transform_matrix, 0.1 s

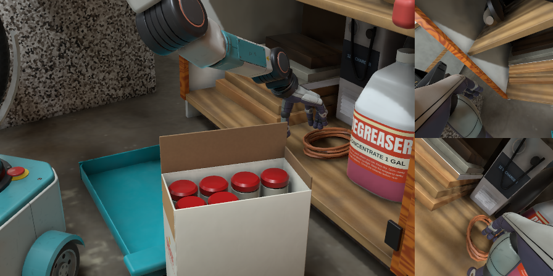R 537 -558 179, 6 -4 -100, 77 -64 7, 66, tips 15 7 122, 21 88 123, 4 89 123, -12 89 120, -28 89 104. L 638 -120 484, 0 0 -100, -100 0 0, 93, tips 15 10 122, 21 -103 119, 4 -105 123, -13 -106 119, -28 -102 98. Camera -668 -735 737, 85 30 -44, 33 -95 -1
right matrix: 0.637 0.769 0.058 0.537 0.771 -0.635 -0.043 -0.558 0.003 0.072 -0.997 0.179; gripper: 0.066; thumb: 0.015 0.007 0.122; index: 0.021 0.088 0.123; middle: 0.004 0.089 0.123; ring: -0.012 0.089 0.120; little: -0.028 0.089 0.104
left matrix: 0.001 -1.000 -0.001 0.638 -1.000 -0.001 0.001 -0.120 -0.001 0.001 -1.000 0.484; gripper: 0.093; thumb: 0.015 0.010 0.122; index: 0.021 -0.103 0.119; middle: 0.004 -0.105 0.123; ring: -0.013 -0.106 0.119; little: -0.028 -0.102 0.098

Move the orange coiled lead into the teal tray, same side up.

right matrix: 0.637 0.769 0.059 0.549 0.771 -0.636 -0.042 -0.569 0.005 0.072 -0.997 0.182; gripper: 0.067; ring: -0.012 0.089 0.119
